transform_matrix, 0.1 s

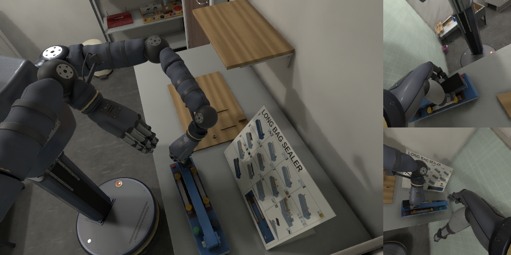R 440 29 438, 0 0 -100, 100 0 0, 96, tips 15 -12 123, 21 106 124, 4 106 125, -13 107 122, -28 104 102. L 509 141 166, 3 3 -100, 74 67 4, 22, tips 15 -21 124, 15 -71 125, 7 -45 63, -10 -43 56, -22 -41 51. Camera 728 -245 931, -24 55 -80, 95 30 -8
right matrix: 0.000 1.000 -0.001 0.440 1.000 0.000 0.001 0.029 0.001 -0.001 -1.000 0.438; gripper: 0.096; thumb: 0.015 -0.012 0.123; index: 0.021 0.106 0.124; middle: 0.004 0.106 0.125; ring: -0.013 0.107 0.122; little: -0.028 0.104 0.102
left matrix: -0.670 0.742 0.027 0.509 0.742 0.670 0.031 0.141 0.005 0.040 -0.999 0.166; gripper: 0.022; thumb: 0.015 -0.021 0.124; index: 0.015 -0.071 0.125; middle: 0.007 -0.045 0.063; ring: -0.010 -0.043 0.056; little: -0.022 -0.041 0.051

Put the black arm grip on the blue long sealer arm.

right matrix: 0.000 1.000 0.000 0.440 1.000 0.000 0.001 0.029 0.001 0.000 -1.000 0.439
left matrix: -0.622 0.783 0.013 0.508 0.783 0.622 0.011 0.128 0.000 0.017 -1.000 0.157; gripper: 0.007; thumb: 0.016 -0.034 0.122; index: 0.017 -0.058 0.122; middle: 0.007 -0.044 0.063; little: -0.021 -0.041 0.051
